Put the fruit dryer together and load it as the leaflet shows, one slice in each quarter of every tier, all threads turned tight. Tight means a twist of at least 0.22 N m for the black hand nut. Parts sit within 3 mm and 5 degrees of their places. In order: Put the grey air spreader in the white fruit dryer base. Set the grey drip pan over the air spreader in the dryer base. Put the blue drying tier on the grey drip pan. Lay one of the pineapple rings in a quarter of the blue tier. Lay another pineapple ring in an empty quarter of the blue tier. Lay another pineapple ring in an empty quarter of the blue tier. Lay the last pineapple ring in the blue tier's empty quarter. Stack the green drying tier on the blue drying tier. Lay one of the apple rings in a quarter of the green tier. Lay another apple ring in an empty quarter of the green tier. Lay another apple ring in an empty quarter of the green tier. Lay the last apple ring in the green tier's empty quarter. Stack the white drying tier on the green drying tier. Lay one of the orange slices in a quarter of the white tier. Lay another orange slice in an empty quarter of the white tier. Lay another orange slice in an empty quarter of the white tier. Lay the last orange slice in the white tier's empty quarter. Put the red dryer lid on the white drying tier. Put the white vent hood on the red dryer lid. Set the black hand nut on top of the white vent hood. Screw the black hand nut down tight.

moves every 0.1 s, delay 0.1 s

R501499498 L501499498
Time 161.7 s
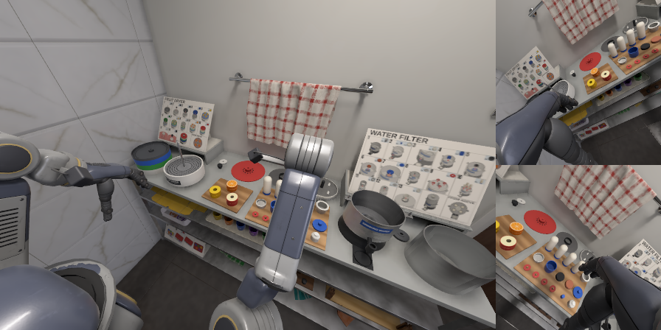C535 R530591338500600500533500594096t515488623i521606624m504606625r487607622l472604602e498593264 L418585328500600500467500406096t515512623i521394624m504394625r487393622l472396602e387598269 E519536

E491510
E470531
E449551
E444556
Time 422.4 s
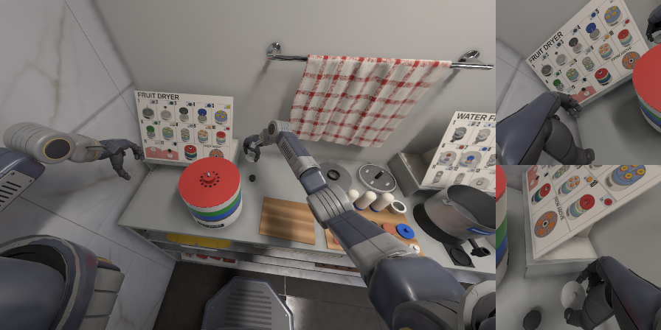C550 R502647387494600496434499575031t515513624i515575626m506544569r490540561l478540556e551601299 L404607338500600500497500400068t515495624i524412625m506411625r490460566l479461559e372565240 E505550

R501497497
R502489492
R502479487
R503467480
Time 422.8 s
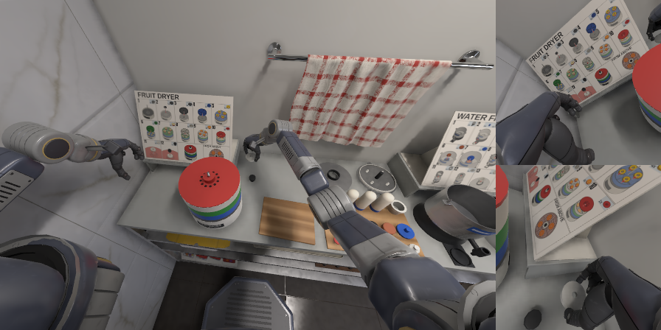C550 R502645386494600496434499575031t515513624i515575626m506544569r490540561l478540556e552602298 L404607338500600500497500400068t515495624i524412625m506411625r490460566l479461559e372565240 E505550

R504459475
R503454473
R502454471
R498455470
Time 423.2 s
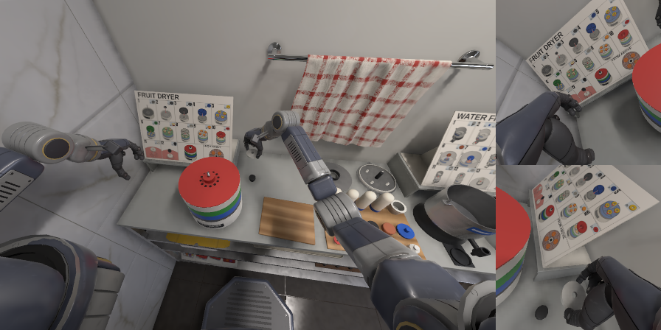C550 R503628376494600497434498575031t515513624i515575626m506544569r490540561l478540556e557606295 L404607338500600500497500400068t515495624i524412625m506411625r490460566l479461559e372565240 E505550

R492458468
R482464465t501505500i500496499r500501499l501500499
R473471464
R466480465
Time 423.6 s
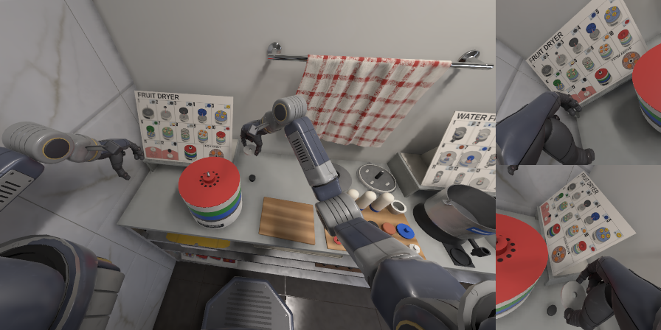C550 R499610362494600497434498575031t515513624i515575626m506544569r490541561l479540556e557606295 L404607338500600500497500400068t515495624i524412625m506411625r490460566l479461559e372565240 E505550

R461488466
R457494467
R457497469
R459498471
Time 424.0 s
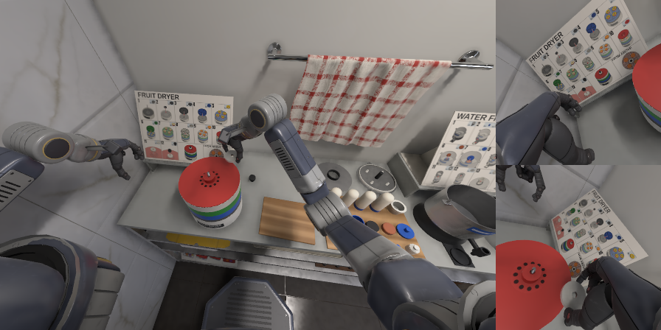C550 R482605348494600496434499575031t516514624i515576625m506544569r490541560l479540555e549605296 L404607338500600500497500400068t515495624i524412625m506411625r490460566l479461559e372565240 E505550

R463499474
R475504481
R487509489
R496507495
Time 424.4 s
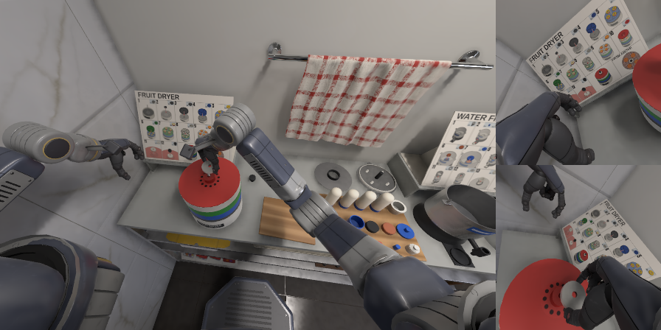C550 R466605338494600496434499575031t516514624i515576625m506544569r490541560l479540555e540605295 L404607338500600500497500400068t515495624i524412625m506411625r490460566l479461559e373565240 E505550

R500502498
R501500499
hold
R500500499
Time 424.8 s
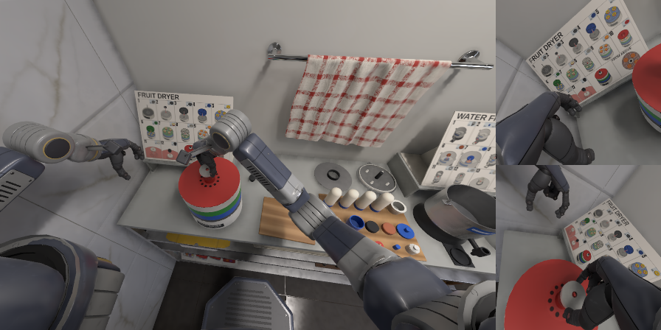C550 R465607337494600496434499575031t516514624i515576625m506544569r490541560l479540555e540606294 L404607338500600500497500400068t515495624i524412625m506411625r490460566l479461559e372565240 E505550

R499504500e503499501
R499509500
R500512500
R501512500
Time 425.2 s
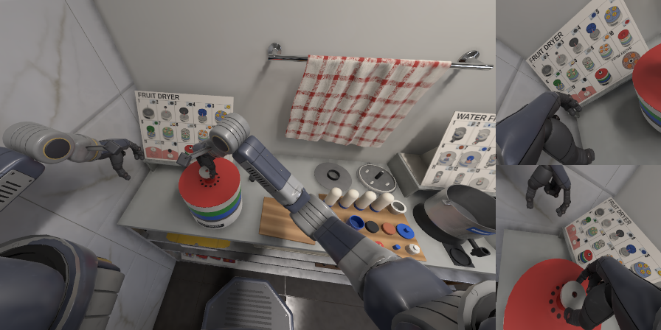C550 R464610337494600496434499575031t516514624i515576625m506544569r490541560l479540555e541606294 L404607338500600500497500400068t515495624i524412625m506411625r490460566l479461559e372565240 E505550

R501511499
R501510499500500500500
R501506499
Rt499504500
